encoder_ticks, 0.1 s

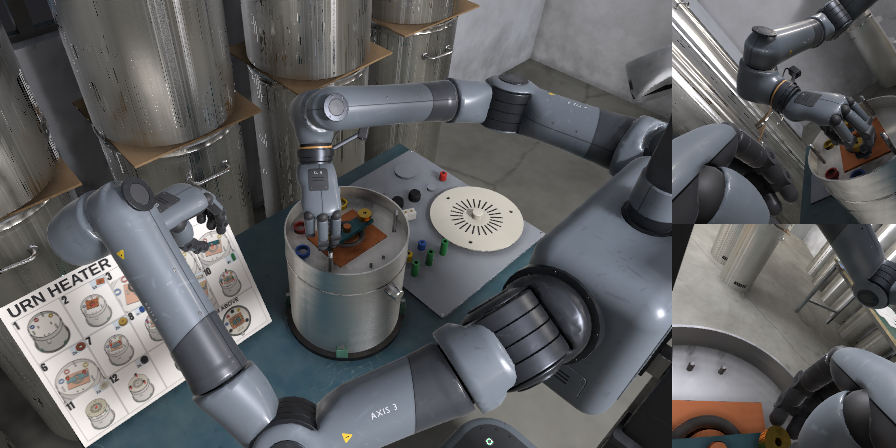R joints 87 16 -61 71 118 -87 -70, 478 161 266, 0 1 -100, -79 61 0, 23, tips 17 26 124, 25 65 125, 6 65 124, -13 40 66. L joints 26 63 17 92 115 -99 -47, 523 367 372, 10 -33 -94, -26 90 -35, 20, tips 17 -29 123, 25 -65 125, 6 -65 124, -14 -66 121. Torso joints 619. Base. Camera -52 624 991, 52 -48 -70, -67 -74 0
3035,2229,1351,2855,3389,1059,1252,23,17,26,124,25,65,125,6,65,124,-13,40,66,2348,2765,2239,3094,3362,919,1514,20,17,-29,123,25,-65,125,6,-65,124,-14,-66,121,619,0,0,2048

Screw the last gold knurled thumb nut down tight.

3035,2228,1350,2858,3389,1060,1255,6,18,37,121,25,64,124,6,64,124,-13,40,63,2346,2765,2241,3094,3363,918,1514,20,17,-28,124,25,-65,125,6,-65,124,-15,-65,121,619,0,0,2048
